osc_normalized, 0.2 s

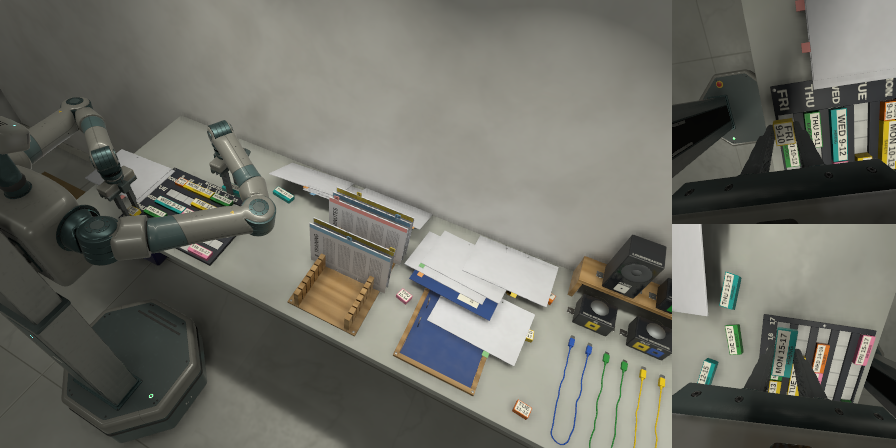R 570 -261 149, 1 -1 -100, -100 0 -1, 35. L 331 46 89, 1 0 -100, 100 0 1, 35. Base. Camera -299 -1144 1387, 56 29 -77, 48 -88 2

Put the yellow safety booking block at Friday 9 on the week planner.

[0.024, -0.013, -0.019, 0.001, 0.008, 0.000, 0.61, 0.023, -0.012, -0.008, 0.001, 0.008, 0.000, 1.00, 0.018, -0.007, 0.000]
